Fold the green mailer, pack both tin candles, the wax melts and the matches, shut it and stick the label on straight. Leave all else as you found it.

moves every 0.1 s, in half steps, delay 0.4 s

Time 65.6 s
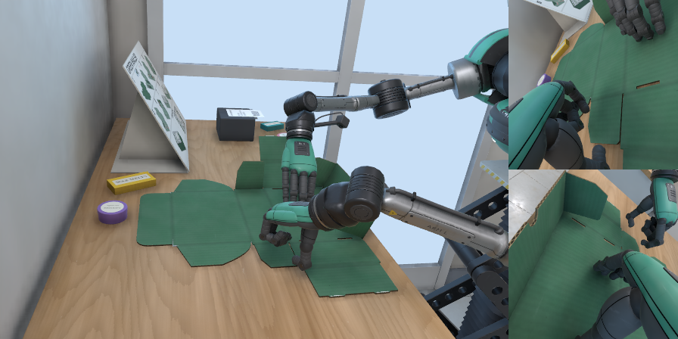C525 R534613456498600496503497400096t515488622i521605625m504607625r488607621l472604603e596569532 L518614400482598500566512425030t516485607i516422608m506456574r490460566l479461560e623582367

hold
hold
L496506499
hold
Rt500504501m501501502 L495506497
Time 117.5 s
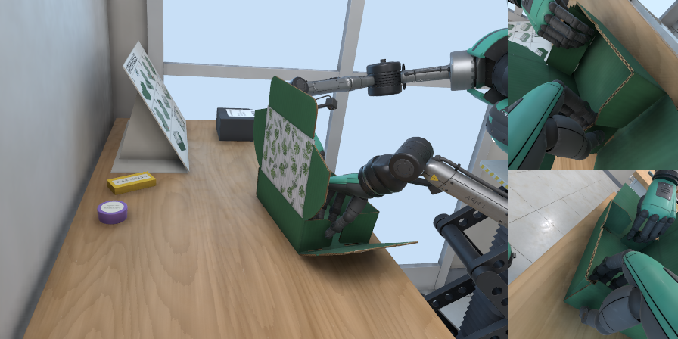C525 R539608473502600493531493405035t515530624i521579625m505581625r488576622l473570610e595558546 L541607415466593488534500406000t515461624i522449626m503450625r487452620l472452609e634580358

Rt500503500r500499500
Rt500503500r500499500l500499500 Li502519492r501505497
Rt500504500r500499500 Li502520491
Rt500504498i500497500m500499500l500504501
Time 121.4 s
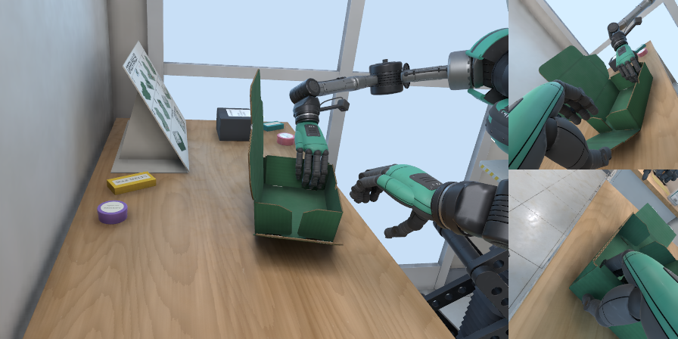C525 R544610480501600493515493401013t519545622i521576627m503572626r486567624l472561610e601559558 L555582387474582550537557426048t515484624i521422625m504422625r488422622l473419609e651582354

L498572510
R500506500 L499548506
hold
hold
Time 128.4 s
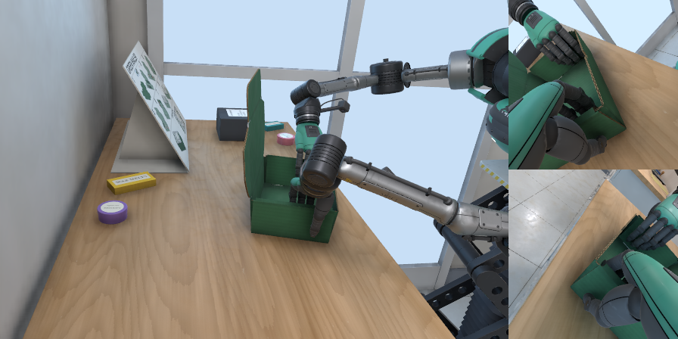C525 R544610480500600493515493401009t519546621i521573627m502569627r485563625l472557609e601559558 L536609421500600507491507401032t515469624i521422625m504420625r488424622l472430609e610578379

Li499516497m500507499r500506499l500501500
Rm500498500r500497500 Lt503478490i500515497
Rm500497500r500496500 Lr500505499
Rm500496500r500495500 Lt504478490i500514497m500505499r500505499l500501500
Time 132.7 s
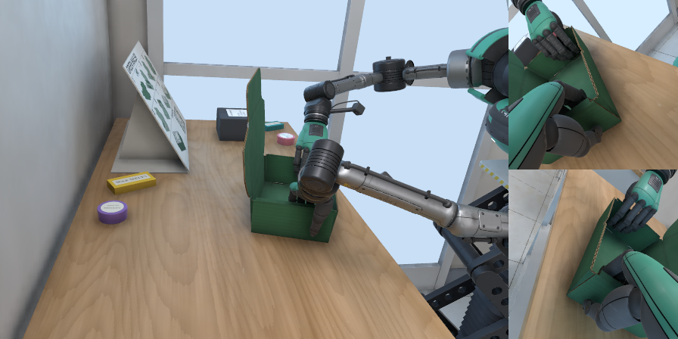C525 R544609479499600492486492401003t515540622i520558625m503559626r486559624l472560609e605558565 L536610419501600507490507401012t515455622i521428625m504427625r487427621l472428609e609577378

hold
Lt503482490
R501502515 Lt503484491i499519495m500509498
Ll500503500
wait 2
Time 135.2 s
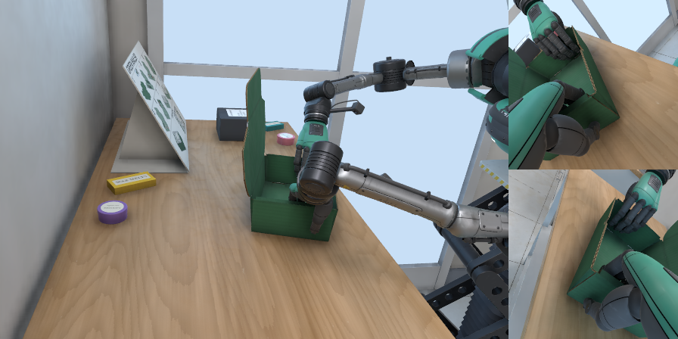C525 R545609480501600491486491401004t515541622i520559626m504560626r487560624l472561609e606559566 L536610418503600509490509401011t516450619i521424626m504423625r487422621l473423609e609577379

R498496501490504479500i500496499m500498500 L499498498503498478500t500499500i500503500m500501500
R498498501494502488500t501507498 L499502498501498488500t501499500i500502500l499501500
R500500502i500497499m500499499 L501506496i500501500m500499500r500502500l499501500
L501508496501498496500
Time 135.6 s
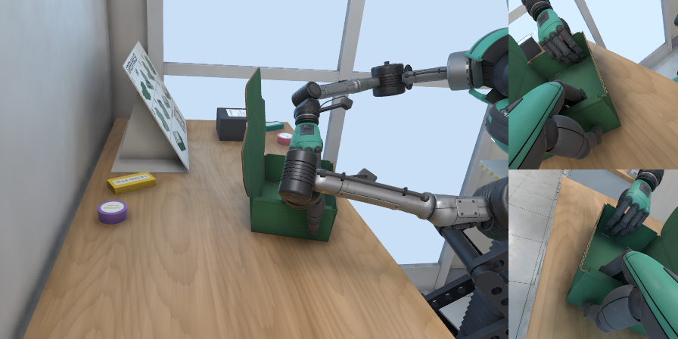C525 R544609479516597482482485403005t516537623i521556625m504557625r487557623l472560609e604561562 L536610419521597513494515401014t516456621i521427625m504426625r487424621l473424609e603572385

Rt502507498
Li500501500m500502500
hold
R500502502t502506498i500497499m500499500 L501508496t501499500
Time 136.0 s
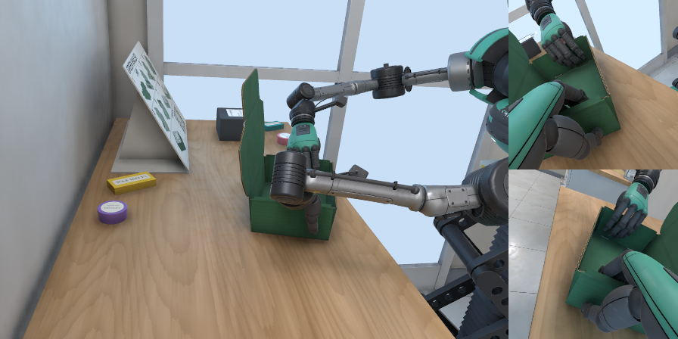C525 R544608479525594478480482404006t515536624i521556625m504557625r487557623l473560609e603563559 L536609419529595515495517402017t515458622i521427626m504425625r487425622l473423609e599568389

R502508500 L503514497t501500500i500501500m500502499l498501500
R504514501t502505498 L505518495
R504516501i500498499r500498499 L505522495
R503518503t501505499 L505522495i500504499m500500501r500499500
R506522501 L505526495i500503499l500502501
R506526501 L506528493t500499500i500503499
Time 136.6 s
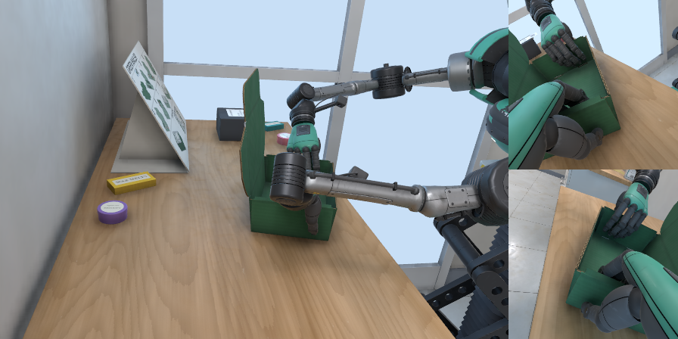C525 R545609479525594478480483404006t515536624i521556625m504557625r487557623l473560609e603563559 L536610419529594515495517402017t515458622i521427626m504426625r487425622l473423609e599569389

R508530502 L506530493t500501500m500501499r500501500
R507532504t501505499m500499499l501499500 L506532491l501502500
R507532504 L506532491l501501500
R507534504t500504499i500497500r501497499 L507532489
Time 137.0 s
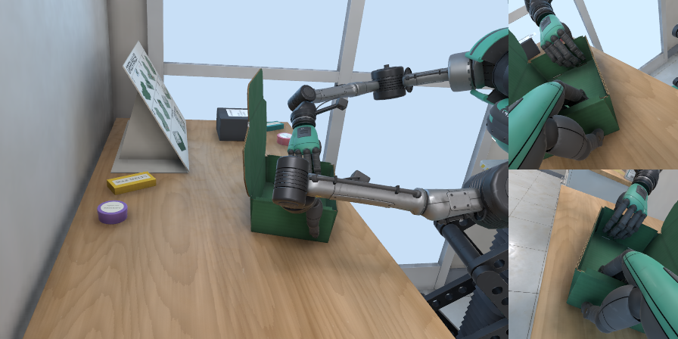C525 R545610479524595478480482404006t515535624i521556625m504557625r487557623l472560609e604563559 L537611420528595516494518402017t516460622i521428625m504426626r487424622l471422609e600570389

R507534504 L507532489r500501500l501502500
R507536504i500498499 L507534489l501502500
R509538504 L507534487
R509540506r500499500 L507534487
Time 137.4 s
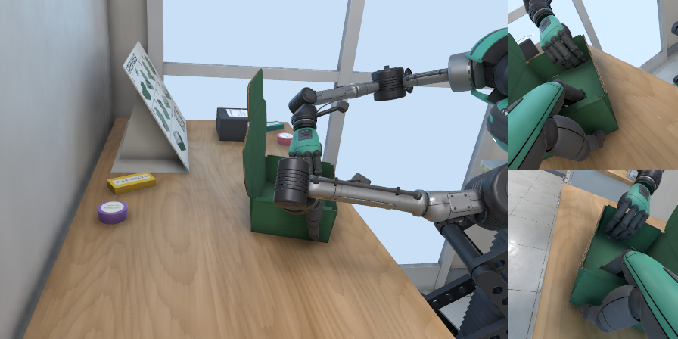C525 R546611478523595478481482403006t515535624i521556625m504557625r487556623l472561609e604564559 L537612420527595515494518402019t515462623i521429625m504427625r487425622l472422609e600571389

Lr500501500
hold
hold
L505532487
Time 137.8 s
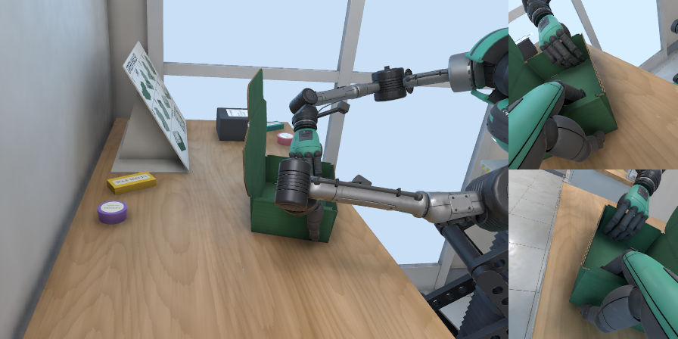C525 R546612478522595478482482403007t515534624i521555625m504556624r487556622l472560609e604564559 L537613420526595515493517402019t515462623i521429625m504427625r487426622l472421609e600571389

R509542504 L507536487
R511544505 L508538485
L508538485
R511546505r501500500 L508540485
hold
R511546505r500501501 L508540485
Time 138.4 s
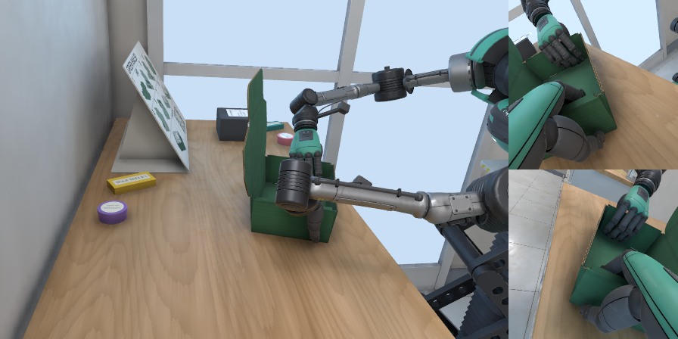C525 R546612478521595478482482403007t515534624i521555625m504556624r487556621l472560609e604565559 L537613420525596514492517402020t515463623i521429625m504427625r487427622l471422609e601571389

Rr500502501 L508542485
R511546505
R511548505 L510542484
hold
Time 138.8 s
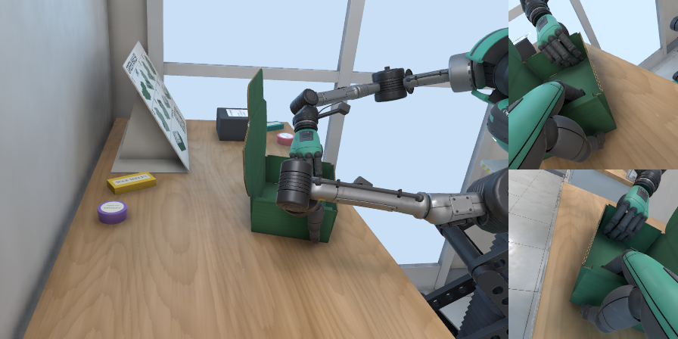C525 R546612478521595478482482403007t515534624i521555624m504556624r488556620l471560609e604565559 L537614420525596514492517402020t515463623i521429625m504427625r487427621l471422609e601572388

hold
R507532504501504486500 L507532489497494493500
R503516503 L504520493496496501500
R498500501499504487500 L501506494494496507500
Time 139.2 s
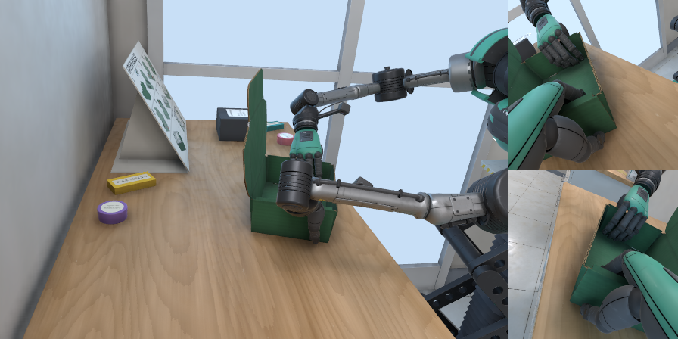C525 R546612478521595478482482403007t515534624i521555624m504556624r488556620l471560609e604565559 L537614420524596514492517402020t515463623i521429625m504427625r487427621l471422609e601572388

R494486501497504487500r500502501 L500496500493498513500l501501500
R492478500496504483500t501505499r500501500 L500492502492498519500
R492474500495506478500l499500500 L500492502491498521500l500501500
R494482501497506479500t502506498 L503496503489498522500r500501500l500502500
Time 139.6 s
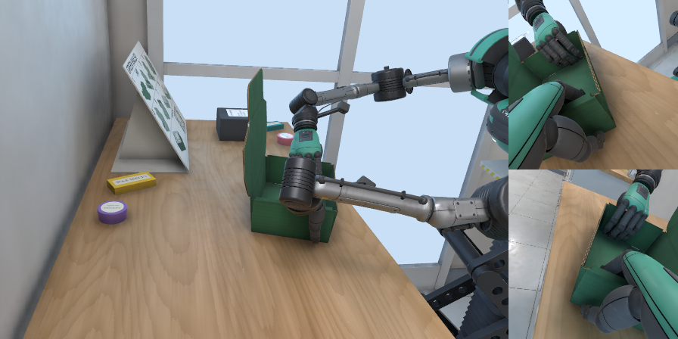C525 R546612478523595479481483403007t514534624i521555625m504556624r488557621l472560609e604565559 L537614420521597512491514401020t515463623i521429625m504426624r487426621l472422609e602573387

R496494501497506479500 L505502503489500520500t500499500
L504504501492500515500
Rl500499500 L502504500497500505500l500501500
Ri500499500
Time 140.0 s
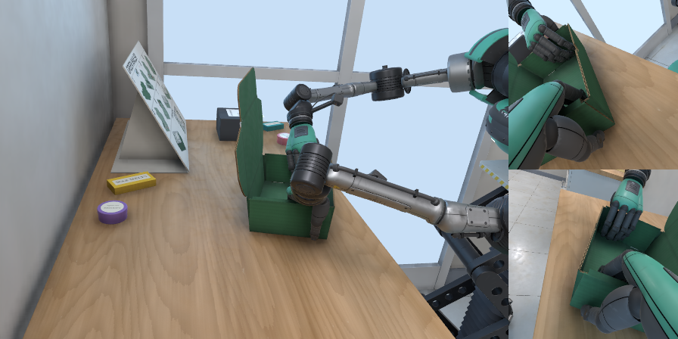C525 R545608478531592478479484404009t514532625i521555625m504556625r488558621l473560609e602564557 L537612420510599507490508401019t515462623i521429625m504426625r487427622l472423609e607576382

Rt503508498 Ll500501500
R500502502t503511498i500497500m500498500 L500504498t500496499i500503500r500501500l500501500
R501502506t504521493i499492497m501496498r500499500l499498500 L499504494t501486495i499508499m500503499r500502500l500502500
R501502513t505531487i499486494m501493497r500498499 L499504487t503476490i499514497m500506499r500504499l501503500
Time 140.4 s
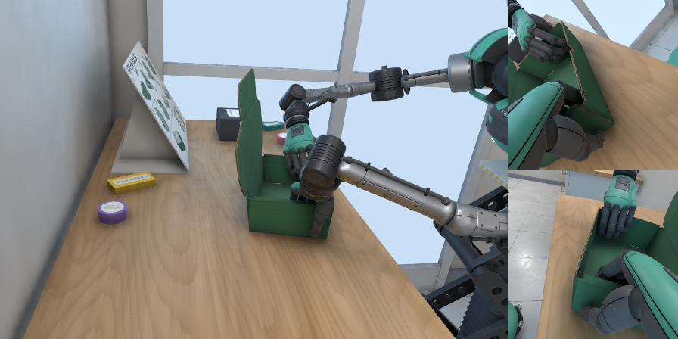C525 R545607478539589476475485404009t514532624i521555625m504557625r488558621l472560609e601564555 L537612420500600501490501401019t515462623i521429625m504427625r487428622l472425609e610578379

R503502515t506532485i499486493m501493496r500497499l500497499 L499502485502500500500t504476488i499516496m500507498
R503502515t505531485i499486493m500493497l500497499 L500502484506500499500t503481490i500517495m500507498r501506499
R501504515t505530486i499485493 L500504484507500497500t503485492i500518495m500507498r501506499l500502500
R500504516m500492497 L498504481507500497500t502487494
R500504518i500483493l501498500 L499502479506498499500r500506499
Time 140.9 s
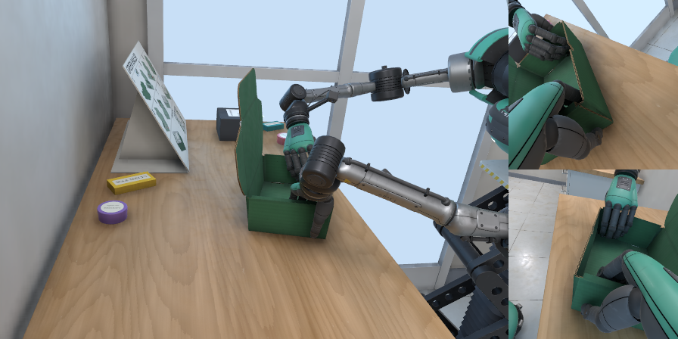C525 R545608479539589477476485404005t514534624i521553625m504555624r488557621l471559610e601564555 L537612420500600502490502401011t515455621i520430625m504429624r487429622l472427609e610578379

R499506520t504529487i499484493l502498500 L499502479508496500500t503484492i500515496r500504499
R499506520 L499502477511496498500t503484491l500502500
R499506520 L497500477511494496500i500516496
R497506522 L497500477511492496500
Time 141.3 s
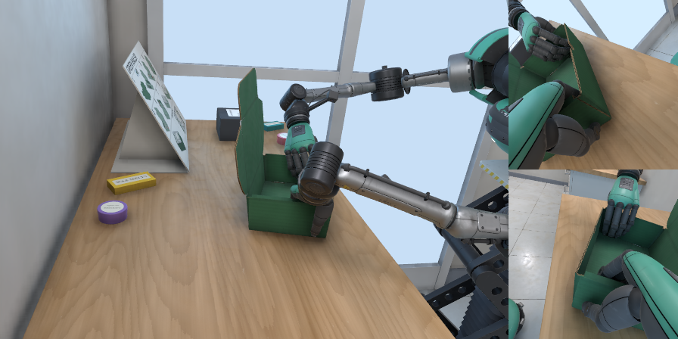C525 R546608480539589477478485404004t515536623i520555625m504555624r488557621l471558609e601564556 L536612419501600506489506401004t516450619i520431625m504430624r488430621l473427609e610578379

L497500477513492497500l500504501
Ll500504501
hold
R497508522499512498500 Ll501504501
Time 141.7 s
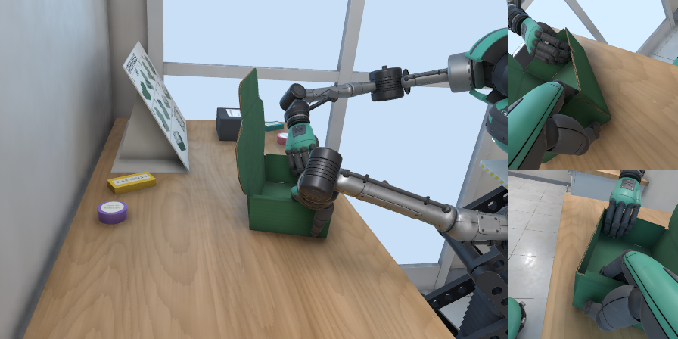C525 R546607480540589478479485403003t515539623i519557625m504557625r488558621l472560610e601564555 L537612418501599511486511402004t516449620i521431625m504430624r487429622l472425608e610578379

hold
R495506519499510498500t504523489i501483493m501491496 L500498482509490496500t502487493i499514496m501505499l501504501
R491506510500502498500t503517493i502486495m501492497r500498499 L511496496505488489500t501492496i499511497m501504499r500503499l500503500
R488506499502494500500t502513495i502488496m501494497l501497499 L522494509500484482500t501496498i500509498m500503499r500502500
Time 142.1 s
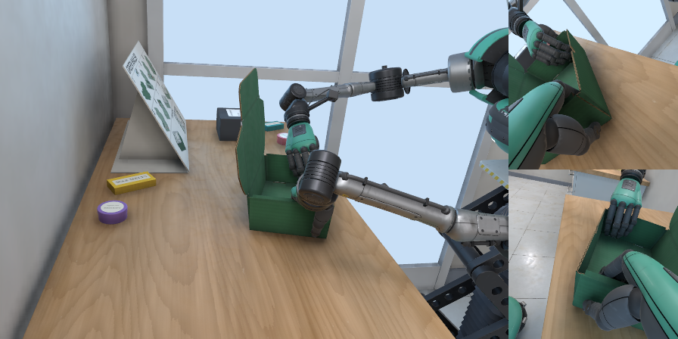C525 R546607480540589478480486403003t515539623i518557626m504557626r487558621l472560610e601564555 L537612418502599513486513402003t516449620i521431625m504430624r487430621l472422609e610578380

R489506495500490500500t501511496i501490497m500495498r500499500 L531492509502478476500t501498499i500507498m500501499l500502500
R493506496498490500500t501510496i500494498m500497499r500501500l500499500 L534492504506476473500t501499499i500504499m500499500
R495504497498490500500t501510497i500496499m500499500r500500501 L533490499506478473500t501498499i500501500m500499501r500501500l500501500
R497504497498490500500t501509497i500497499 L529492499506480473500t502496499i500499501
R496504499498492500500 L521494499506484473500t502496499l499501500
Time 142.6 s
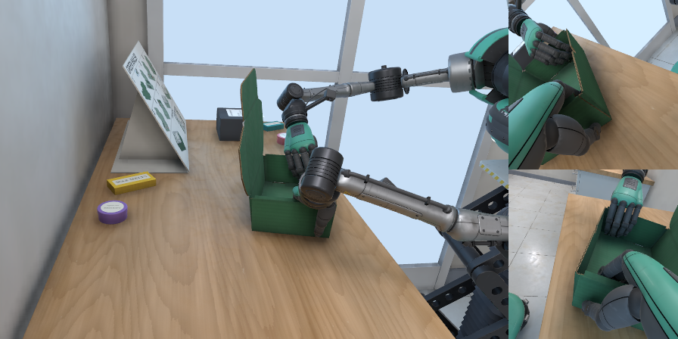C525 R545608480541589481483487402004t515537624i521556625m504556625r487558621l472558609e600563552 L539612419506599510490511401005t515451620i520432625m504431624r487431621l473423609e610579379

R496504499498494500500t501508498r500499500 L517498498506486475500t501498500i500501500l500502501
L511500496506488475500i500502499
Rr500499500 L507504496506490475500l500502501
Rt502508498 L503508495505494481500l499501500
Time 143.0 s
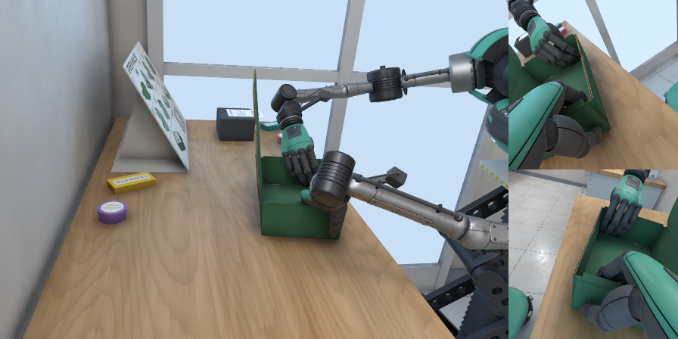C525 R544608480542589484492486401006t515535624i521555625m504556625r487558622l472558610e597562547 L546610420522596515507513401009t514456622i521434625m504431625r487432621l473423609e614581377

Ll498500500
Ri499497499m500499500r500498499
Ll498502500
Rt502507498 L503512495l499502501
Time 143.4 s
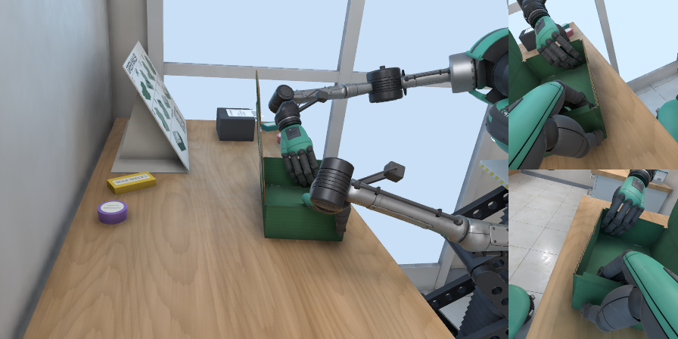C525 R544608479542590485496486401006t515535624i521555626m504556625r487557622l472558610e596562544 L549608420535592520516515402012t513460624i519435624m504431625r487432621l474422609e613581377

R500506502 L503516495t502495498
R500510502 L505520495i502500500
R501514502t502506498 L505524495l498501500
R501518502 L505530495t502495499l498500500
R501522502r500499500 L507534496l498501500
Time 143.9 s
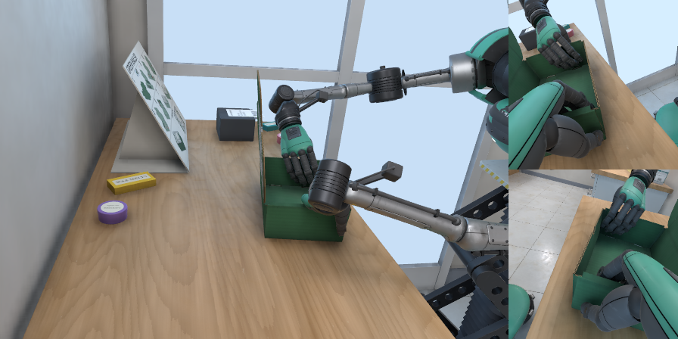C525 R544609479542590486496486401006t515535624i521556626m504556626r487556621l472558610e596562544 L549608420536591520516515402012t513460624i519435624m504431625r487432621l474421609e613581378

R503528503 L507536496
R504532501t501506498 L505536495i501500501
R504534501t499505499m500499499l501499500 L505538495
R506536501 L507538496
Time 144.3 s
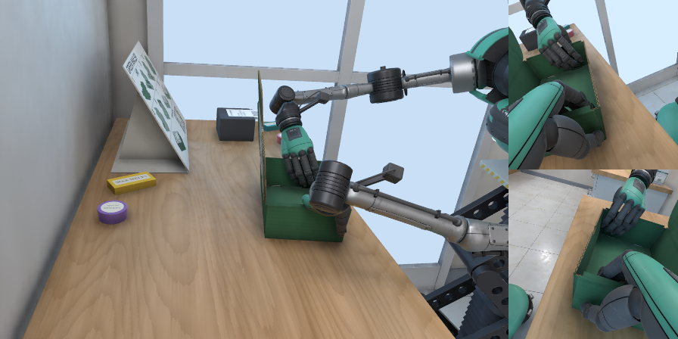C525 R544609479541590485496485401006t515535624i520556626m504556626r487556621l472558610e597563544 L549609421535591521516516403013t514461624i520435624m504431625r487432621l474419609e613581378

R507536504 L507540496
R507538504 L508540494500496484500
R509538504
R510538502 L510540494
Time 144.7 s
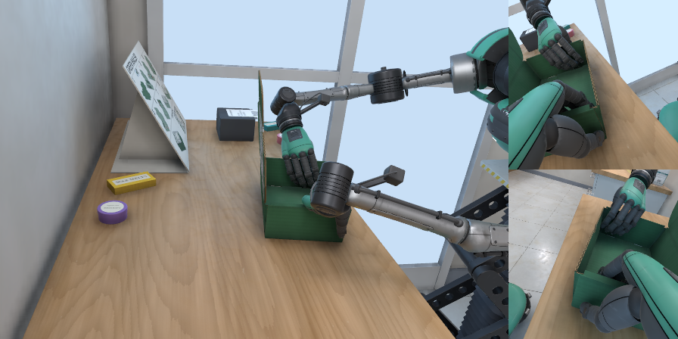C525 R544610479539591485496485401006t516535624i520555625m504556625r487556622l472558610e597563545 L549610421533592521515516403014t515461624i520434625m504431625r487432621l474418608e613582378

R510540502
hold
Rl501499499
hold
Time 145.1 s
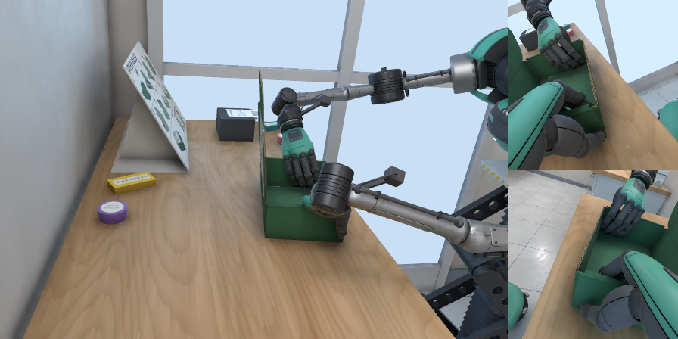C525 R544611479537592484497484401006t516534624i520555625m504556625r487556622l471557610e597564545 L549610421533592520515516403014t515462624i519434625m504431625r487432621l473418608e614582378

hold
R505526503502504492500l502500500 L503528495498496489500
R502514500504504501500 L497516495496498499500
R498500500503504507500 L491506496497498505500
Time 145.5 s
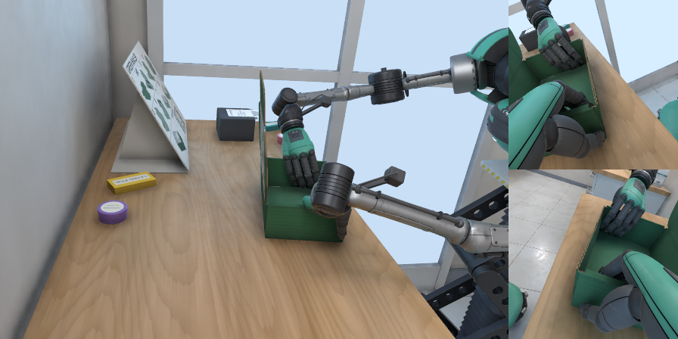C525 R544611479537592484497484401006t516534624i520555625m504556625r487556622l471557609e597564546 L549610421533592520515516402014t515462624i519434625m504431625r487432621l473418608e614582378

R496488501502504511500 L485494501498498510500
R491482514503506515500 L478490513497498512500l500503501
R487482530504506519500 L474490533494500515500
R490490553503506521500 L481494557494500517500t500497499l500501500
